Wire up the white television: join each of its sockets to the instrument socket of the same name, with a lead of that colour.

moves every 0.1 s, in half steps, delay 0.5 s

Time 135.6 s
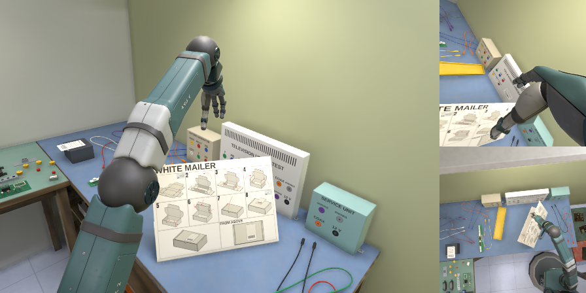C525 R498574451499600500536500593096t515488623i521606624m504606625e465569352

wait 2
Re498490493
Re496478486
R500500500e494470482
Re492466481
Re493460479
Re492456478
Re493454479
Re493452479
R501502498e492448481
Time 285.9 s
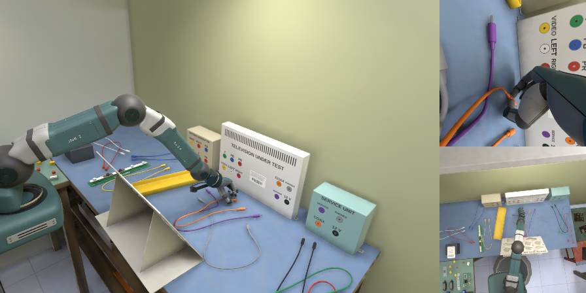C525 R525680494554581477540500591000t517534607i519555608m507544568e436569451

Rt501495501i500505500
Rt500491500i499511499m500500503
Rt499495499i498511499m500500505
Rt500499499i499506499m500500505
hold
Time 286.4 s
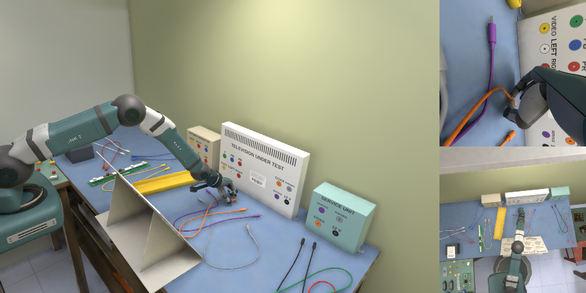C525 R525680494554581477540500591001t517534606i519556609m507544567e436570451

Ri500499500m500500502
hold
R497492500
R492482504500498500500
R488470506
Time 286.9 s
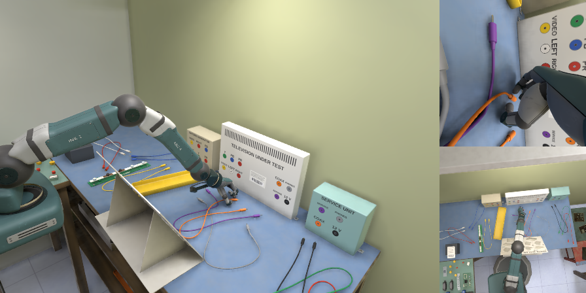C525 R525680494554581477540500591014t517527606i517568608m507544572e436570451

R489462504500498500500
R493458502
R497460500
R500472500
R500488500
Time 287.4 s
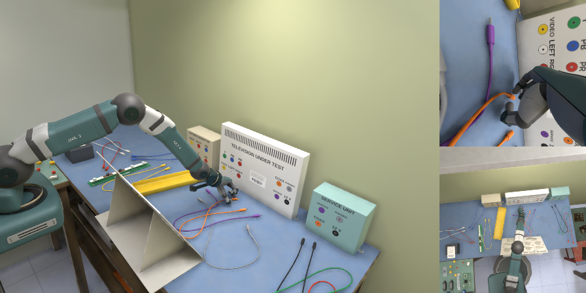C525 R524677495554581477540500592012t518528606i517567608m507544574e435566451

hold
hold
R485468493
R470436486500502503500
R459412481502502504500
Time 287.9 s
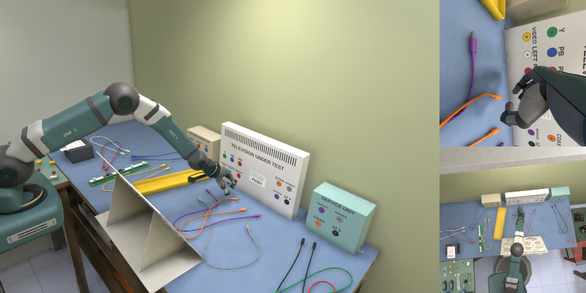C525 R523668495554581477539500592012t518528606i517567608m507544574e432560449

R456404481502502504500
R457400484501502506500
R458398485501502506500
R461396485502502504500
R462396487502502504500
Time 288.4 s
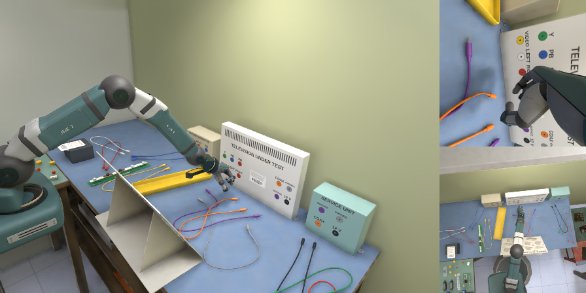C525 R518659493553582477540500592012t518528606i517567608m507544574e426549446

R462394487501502506500
R462394487501502506500
R463394489501502506500
R463398489502502504500
R466408491502502504500
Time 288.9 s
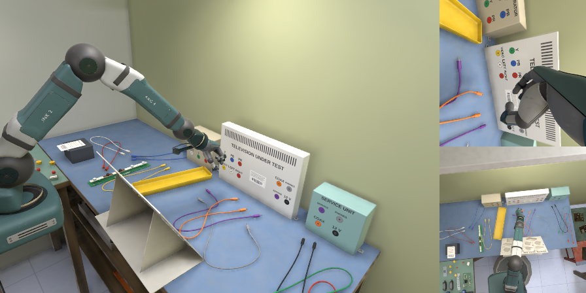C525 R506631489550584478541499591012t518528606i517567608m507544574e409530437

R471422492
R485454496
hold
hold
hold
